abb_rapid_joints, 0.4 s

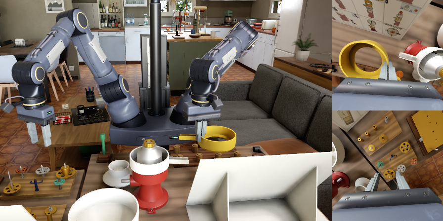R joints 11 19 -14 87 -15 66 12, 443 -421 202, 0 0 -100, -50 -86 0, 46. L joints 1 38 33 85 -39 77 52, 497 95 210, 0 0 -100, 17 -99 0, 2. Torso joints 468. Base. Camera 1280 -121 614, -93 12 -36, 13 99 0
T_ROB_R: MoveAbsJ [11.0,19.2,-13.6,87.5,-15.0,66.4,11.7], vmax, fine, tool0;
T_ROB_R: g_MoveTo 46.3;
T_ROB_L: MoveAbsJ [1.5,38.2,33.5,84.8,-38.9,76.5,51.7], vmax, fine, tool0;
T_ROB_L: g_MoveTo 1.9;
Set_torso [467.9];
Set_base [0.0,0.0,0.0];

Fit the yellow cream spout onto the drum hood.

T_ROB_R: MoveAbsJ [11.0,19.1,-13.6,87.4,-15.0,66.5,11.7], vmax, fine, tool0;
T_ROB_L: MoveAbsJ [-5.3,42.0,38.2,79.0,-40.4,83.2,42.1], vmax, fine, tool0;
T_ROB_L: g_MoveTo 0.0;
Set_base [0.1,0.1,0.0];
